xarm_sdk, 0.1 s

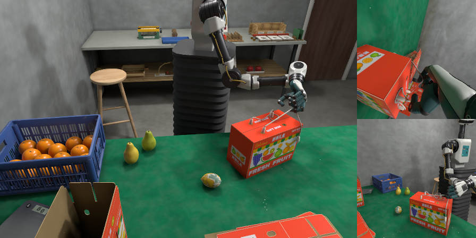R 382 -471 243, -67 -58 -46, 66 -75 0, 20, tips 17 22 106, 17 71 108, 6 44 74, -10 40 66, -21 39 59. Base. Camera 128 -1456 781, -18 82 -55, 98 21 0
arm.set_servo_cartesian([382.3, -470.7, 242.5, -179.9, 62.9, 41.1])
arm.set_gripper_position(178)
arm.move_thumb(16.6, 22.5, 106.3)
arm.move_index(16.7, 71.2, 107.8)
arm.move_middle(5.9, 44.0, 74.5)
arm.move_ring(-9.6, 39.8, 65.6)
arm.move_little(-21.4, 38.6, 59.1)
base.move(0.0, 0.0, 0.0)

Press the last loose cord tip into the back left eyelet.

arm.set_servo_cartesian([382.4, -470.7, 242.7, -179.9, 62.9, 41.2])
arm.set_gripper_position(176)
arm.move_index(16.7, 70.3, 106.8)
arm.move_ring(-9.6, 39.6, 65.5)
arm.move_little(-21.1, 38.9, 58.4)
base.move(0.1, 0.1, 0.0)
